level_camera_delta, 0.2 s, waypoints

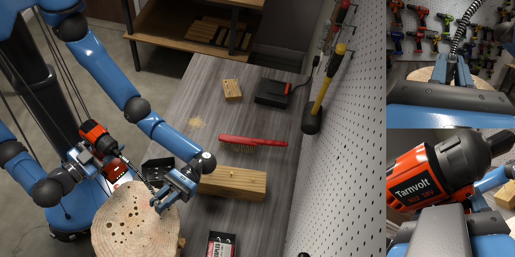R -251 810 563, 65 0 76, 71 34 -61, 62. L -117 906 402, -63 -23 -74, -77 2 64, 21. Base. Camera 1214, -1 80 60, 100 2 0

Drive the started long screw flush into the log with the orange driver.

R502503497501500502495 L498517499503501500479 B500500500
